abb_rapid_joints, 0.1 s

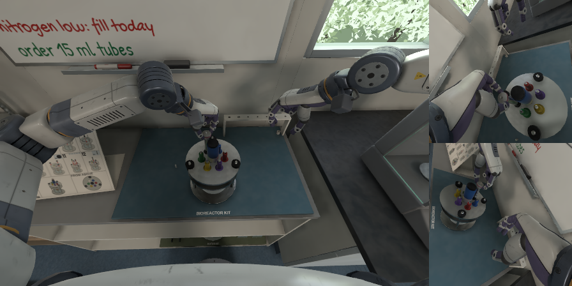R joints 146 56 -146 120 -64 35 173, 476 -205 1096, 0 0 -100, 64 77 0, 45, tips 15 17 124, 24 77 125, 6 77 125, -10 40 66, -22 39 60. L joints 76 37 -69 119 68 -74 30, 480 25 1063, 1 0 -100, -65 76 -1, 11, tips 17 -28 124, 15 -64 125, 7 -45 63, -10 -43 55, -22 -42 51. Torso joints 728. Base. Head 0 50. Camera 127 0 1435, 64 0 -77, 0 -100 0
T_ROB_R: MoveAbsJ [145.8,56.4,-146.4,120.3,-63.9,35.4,172.6], vmax, fine, tool0;
T_ROB_R: g_MoveTo 44.8;
T_ROB_R: Set_thumb [14.5,17.0,124.3];
T_ROB_R: Set_index [24.0,76.7,125.1];
T_ROB_R: Set_middle [6.1,76.8,125.0];
T_ROB_R: Set_ring [-10.0,40.3,65.9];
T_ROB_R: Set_little [-21.7,39.3,59.6];
T_ROB_L: MoveAbsJ [76.3,36.7,-68.9,118.8,67.9,-73.8,29.8], vmax, fine, tool0;
T_ROB_L: g_MoveTo 11.2;
T_ROB_L: Set_thumb [17.1,-27.9,124.1];
T_ROB_L: Set_index [15.1,-63.6,125.0];
T_ROB_L: Set_middle [6.7,-44.7,62.9];
T_ROB_L: Set_ring [-10.0,-42.8,55.5];
T_ROB_L: Set_little [-22.0,-42.0,50.8];
Set_torso [727.7];
Set_base [0.0,0.0,0.0];
Set_head [0.0,50.1];

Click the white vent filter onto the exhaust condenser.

T_ROB_R: MoveAbsJ [145.8,56.4,-146.5,120.3,-63.9,35.4,172.6], vmax, fine, tool0;
T_ROB_R: g_MoveTo 45.1;
T_ROB_R: Set_thumb [14.6,16.8,124.3];
T_ROB_R: Set_index [24.1,76.5,124.8];
T_ROB_R: Set_middle [6.0,77.0,125.1];
T_ROB_R: Set_little [-21.5,39.3,59.7];
T_ROB_L: MoveAbsJ [76.1,36.8,-69.1,118.9,67.6,-73.6,29.8], vmax, fine, tool0;
T_ROB_L: g_MoveTo 0.0;
T_ROB_L: Set_thumb [17.1,-36.9,122.1];
T_ROB_L: Set_index [16.1,-54.6,123.0];
T_ROB_L: Set_middle [6.6,-44.7,62.8];
T_ROB_L: Set_ring [-10.1,-43.0,55.2];
T_ROB_L: Set_little [-21.7,-42.0,50.8];
Set_base [0.1,0.1,0.0];
